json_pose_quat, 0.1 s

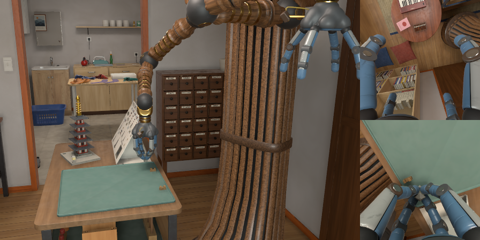R 355 -337 85, 1 0 -100, -15 -99 0, 10, tips 0 -15 178, 14 0 179, 0 15 179, -15 -1 178. L 471 564 607, 0 0 -100, 0 -100 0, 195, tips 0 110 179, 110 0 179, 0 -110 179, -110 0 179. Base. Camera 1467 983 721, -69 -67 -25, -70 72 1
{"right": {"position": [0.355, -0.337, 0.085], "rotation": [0.000, -0.997, 0.077, -0.003], "gripper": 0.010, "thumb": [0.000, -0.015, 0.178], "index": [0.014, 0.000, 0.179], "middle": [0.000, 0.015, 0.179], "ring": [-0.015, -0.001, 0.178]}, "left": {"position": [0.471, 0.564, 0.607], "rotation": [0.000, 1.000, 0.000, 0.000], "gripper": 0.195, "thumb": [0.000, 0.110, 0.179], "index": [0.110, 0.000, 0.179], "middle": [0.000, -0.110, 0.179], "ring": [-0.110, 0.000, 0.179]}, "base": [0.000, 0.000, 0.000]}

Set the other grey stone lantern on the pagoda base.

{"right": {"position": [0.357, -0.341, 0.090], "gripper": 0.000, "thumb": [0.000, -0.007, 0.174], "index": [0.002, 0.000, 0.172], "middle": [0.000, 0.003, 0.172], "ring": [-0.003, 0.000, 0.172]}}
